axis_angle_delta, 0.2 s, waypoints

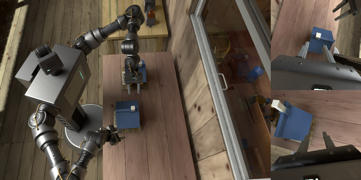R 458 -153 206, 40 41 -82, 71 -70 0, 47. L 462 100 316, 20 -51 -84, -93 -37 0, 47. Base. Camera 617 -417 1428, -12 43 -90, 96 29 1

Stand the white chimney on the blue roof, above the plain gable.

right position: 0.0 -0.1 0.0
left position: -0.3 1.4 1.1; rotation: 0.68 0.62 -0.39 0.3
base: 0.0 0.0 0.0
